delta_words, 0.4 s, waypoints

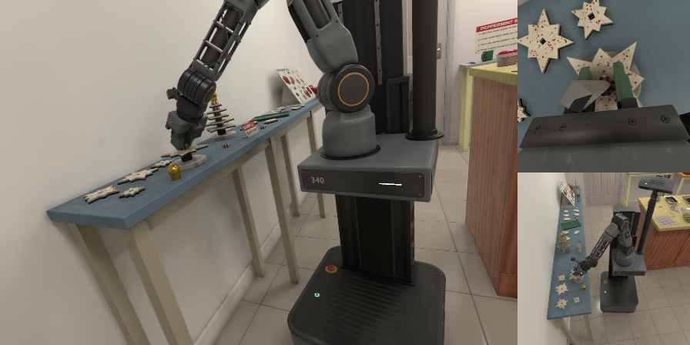R -253 108 741, -56 71 43, 61 0 79, 26. Base. Camera 1042, -6 32 95, 98 20 0

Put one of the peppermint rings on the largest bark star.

R up 3 tipaway 0 open 40 B500500500
